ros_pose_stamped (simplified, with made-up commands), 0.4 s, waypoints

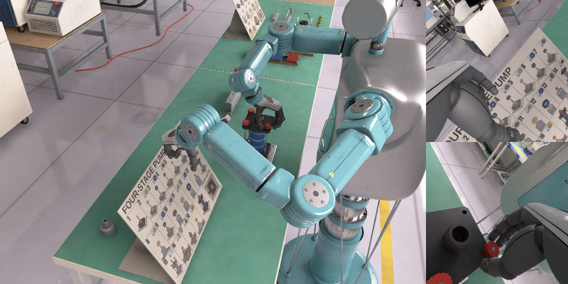R 340 -17 990, -1 0 -100, -90 -44 1, 30, tips 15 25 124, 24 69 126, 6 70 126. L 506 386 1108, -5 -13 -99, -94 34 0, 44, tips 15 -6 124, 15 -87 125, 6 -44 74. Base. Camera 190 1106 1783, 24 -75 -62, -95 -30 0
right_pose: {position: {x: 0.3402, y: -0.0168, z: 0.9899}, orientation: {x: 0.849, y: -0.529, z: -0.003, w: 0.002}}
right_gripper: {position: 0.0299}
right_thumb: {thumb_x: 0.0145, thumb_y: 0.0246, thumb_z: 0.1242}
right_index: {index_x: 0.0239, index_y: 0.0692, index_z: 0.1256}
right_middle: {middle_x: 0.0062, middle_y: 0.0698, middle_z: 0.1255}
left_pose: {position: {x: 0.5063, y: 0.3857, z: 1.1079}, orientation: {x: 0.572, y: -0.817, z: 0.039, w: 0.058}}
left_gripper: {position: 0.0444}
left_thumb: {thumb_x: 0.0148, thumb_y: -0.0061, thumb_z: 0.1244}
left_index: {index_x: 0.0147, index_y: -0.0873, index_z: 0.1255}
left_middle: {middle_x: 0.0064, middle_y: -0.0436, middle_z: 0.0741}
base: {forward: 0.0000, left: 0.0000, turn_left: 0.000}

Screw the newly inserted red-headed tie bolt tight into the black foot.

right_pose: {position: {x: 0.3400, y: -0.0166, z: 0.9899}, orientation: {x: 0.848, y: -0.529, z: -0.001, w: 0.002}}
right_gripper: {position: 0.0209}
right_thumb: {thumb_x: 0.0155, thumb_y: 0.0286, thumb_z: 0.1242}
right_index: {index_x: 0.0239, index_y: 0.0632, index_z: 0.1256}
right_middle: {middle_x: 0.0062, middle_y: 0.0646, middle_z: 0.1255}
left_pose: {position: {x: 0.5061, y: 0.3861, z: 1.1077}, orientation: {x: 0.572, y: -0.817, z: 0.039, w: 0.058}}
left_gripper: {position: 0.0440}
left_thumb: {thumb_x: 0.0148, thumb_y: -0.0062, thumb_z: 0.1244}
left_index: {index_x: 0.0147, index_y: -0.0875, index_z: 0.1255}
left_middle: {middle_x: 0.0064, middle_y: -0.0434, middle_z: 0.0737}
base: {forward: 0.0001, left: 0.0001, turn_left: 0.000}
